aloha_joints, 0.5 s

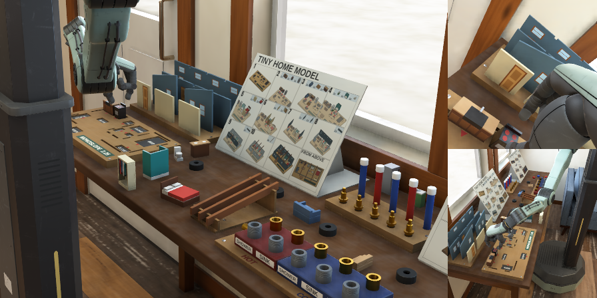R joints -73 43 60 -38 -88 68, 400 641 73, 5 0 -100, 100 3 5, 21, tips 20 28 149, 20 85 150, 8 52 90, -14 48 79. Torso joints 613. Base. Camera -546 -1318 721, 53 77 -36, 83 -56 2
[-1.279, 0.748, 1.044, -0.657, -1.541, 1.185, 0.19, 0.020, 0.028, 0.149, 0.020, 0.085, 0.150, 0.008, 0.052, 0.090, -0.014, 0.048, 0.079, 0.613, 0.000, 0.000, 0.000]

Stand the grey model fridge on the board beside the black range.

[-1.280, 0.756, 1.084, -0.658, -1.581, 1.156, 0.22, 0.020, 0.025, 0.149, 0.020, 0.087, 0.150, 0.007, 0.052, 0.090, -0.014, 0.048, 0.079, 0.613, 0.000, 0.000, 0.000]
